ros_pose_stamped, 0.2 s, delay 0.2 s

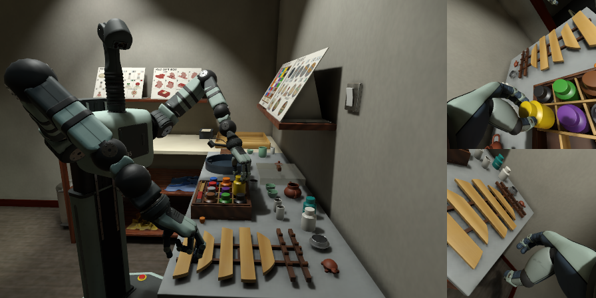R 538 -289 908, 0 -1 -100, 91 41 -1, 45, tips 13 10 104, 20 68 105, 6 69 106, -8 34 55. L 487 170 930, 0 0 -100, -89 45 0, 25, tips 13 -19 104, 21 -56 106, 6 -57 105, -8 -36 47. Base. Camera 841 -712 1282, -42 87 -25, 90 44 1
right_pose: {position: {x: 0.5379, y: -0.2890, z: 0.9078}, orientation: {x: 0.541, y: 0.841, z: -0.006, w: 0.003}}
right_gripper: {position: 0.0455}
right_thumb: {thumb_x: 0.0127, thumb_y: 0.0102, thumb_z: 0.1042}
right_index: {index_x: 0.0204, index_y: 0.0681, index_z: 0.1053}
right_middle: {middle_x: 0.0056, middle_y: 0.0685, middle_z: 0.1055}
right_ring: {ring_x: -0.0083, ring_y: 0.0339, ring_z: 0.0554}
left_pose: {position: {x: 0.4874, y: 0.1703, z: 0.9303}, orientation: {x: 0.525, y: -0.851, z: 0.002, w: 0.001}}
left_gripper: {position: 0.0250}
left_thumb: {thumb_x: 0.0133, thumb_y: -0.0188, thumb_z: 0.1044}
left_index: {index_x: 0.0208, index_y: -0.0563, index_z: 0.1059}
left_middle: {middle_x: 0.0055, middle_y: -0.0566, middle_z: 0.1053}
left_ring: {ring_x: -0.0082, ring_y: -0.0360, ring_z: 0.0467}
base: {forward: 0.0000, left: 0.0000, turn_left: 0.000}

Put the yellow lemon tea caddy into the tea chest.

right_pose: {position: {x: 0.5380, y: -0.2889, z: 0.9077}, orientation: {x: 0.541, y: 0.841, z: -0.006, w: 0.003}}
right_gripper: {position: 0.0460}
right_thumb: {thumb_x: 0.0128, thumb_y: 0.0103, thumb_z: 0.1042}
right_index: {index_x: 0.0204, index_y: 0.0677, index_z: 0.1053}
right_middle: {middle_x: 0.0056, middle_y: 0.0692, middle_z: 0.1054}
right_ring: {ring_x: -0.0083, ring_y: 0.0343, ring_z: 0.0557}
left_pose: {position: {x: 0.4890, y: 0.1707, z: 0.9084}, orientation: {x: 0.528, y: -0.849, z: 0.009, w: -0.001}}
left_gripper: {position: 0.0105}
left_thumb: {thumb_x: 0.0150, thumb_y: -0.0340, thumb_z: 0.1008}
left_index: {index_x: 0.0192, index_y: -0.0479, index_z: 0.1037}
left_middle: {middle_x: 0.0052, middle_y: -0.0504, middle_z: 0.1031}
left_ring: {ring_x: -0.0082, ring_y: -0.0360, ring_z: 0.0466}
base: {forward: 0.0000, left: 0.0001, turn_left: 0.000}
